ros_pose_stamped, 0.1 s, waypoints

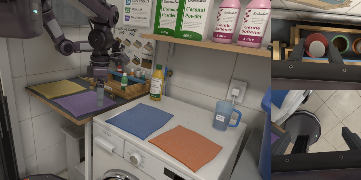R 384 -222 1044, 0 0 -100, 0 -100 0, 110. L 557 555 956, 30 23 -93, 64 -77 1, 44. Base. Camera 367 -879 1321, 21 91 -35, 98 -19 8
right_pose: {position: {x: 0.3844, y: -0.2216, z: 1.0444}, orientation: {x: -1.000, y: 0.000, z: 0.002, w: 0.000}}
right_gripper: {position: 0.1100}
left_pose: {position: {x: 0.5571, y: 0.5552, z: 0.9560}, orientation: {x: -0.924, y: -0.332, z: -0.182, w: 0.061}}
left_gripper: {position: 0.0444}
base: {forward: 0.0000, left: 0.0000, turn_left: 0.000}

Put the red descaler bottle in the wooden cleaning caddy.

right_pose: {position: {x: 0.3845, y: -0.2220, z: 1.0443}, orientation: {x: -1.000, y: 0.000, z: 0.001, w: 0.001}}
left_pose: {position: {x: 0.5567, y: 0.5545, z: 0.9537}, orientation: {x: -0.922, y: -0.333, z: -0.184, w: 0.065}}
left_gripper: {position: 0.0417}
base: {forward: 0.0000, left: -0.0002, turn_left: 0.000}
